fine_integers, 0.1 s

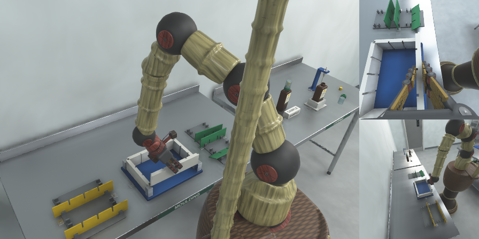R 450 80 106, 10 -53 -84, -98 -19 1, 16. Base. Camera -391 543 1052, 70 -39 -59, -44 -89 6
44975,8032,10606,20863,-17235,6107,1558,0,0,0

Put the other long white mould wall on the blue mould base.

45041,7870,10063,20882,-17234,6115,779,0,-3,-2
